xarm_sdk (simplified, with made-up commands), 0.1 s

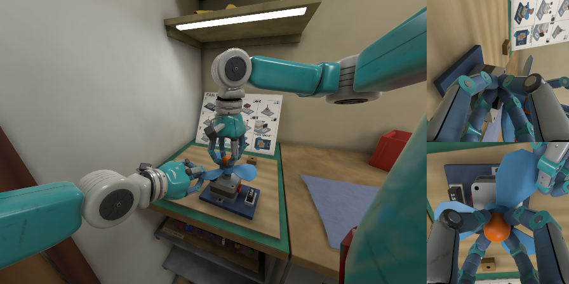R 353 -315 1033, 0 -1 -100, 90 -44 1, 23, tips 0 -19 123, 18 0 122, 0 17 122, -18 0 123. L 400 -257 993, 15 -92 -37, 74 -14 65, 3, tips 0 8 122, 7 0 122, 0 -8 123, -7 0 122. Base. Head -44 24. Camera 143 -64 1231, 66 -63 -41, -69 -72 0
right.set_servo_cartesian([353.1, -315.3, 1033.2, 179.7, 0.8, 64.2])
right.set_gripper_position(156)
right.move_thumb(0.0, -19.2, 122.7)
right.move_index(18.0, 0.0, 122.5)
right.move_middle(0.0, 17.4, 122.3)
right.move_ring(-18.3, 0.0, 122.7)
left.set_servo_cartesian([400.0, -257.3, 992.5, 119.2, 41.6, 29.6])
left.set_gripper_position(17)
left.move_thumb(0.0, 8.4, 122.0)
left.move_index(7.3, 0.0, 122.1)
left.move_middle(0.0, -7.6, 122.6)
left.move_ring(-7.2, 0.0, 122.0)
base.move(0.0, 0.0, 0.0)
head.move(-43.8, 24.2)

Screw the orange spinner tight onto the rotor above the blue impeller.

right.set_servo_cartesian([352.8, -315.4, 1033.1, 179.7, 0.8, 59.1])
right.set_gripper_position(56)
right.move_thumb(0.0, -5.0, 115.7)
right.move_index(-1.0, -1.0, 113.5)
right.move_middle(0.0, 1.1, 113.8)
right.move_ring(1.7, -1.0, 112.6)
left.set_servo_cartesian([398.9, -257.2, 992.2, 119.2, 41.6, 29.5])
left.set_gripper_position(0)
left.move_thumb(0.0, 6.4, 120.9)
left.move_index(3.8, 0.0, 120.2)
left.move_middle(0.0, -3.3, 120.4)
left.move_ring(-3.8, 0.0, 120.2)
head.move(-43.7, 24.1)
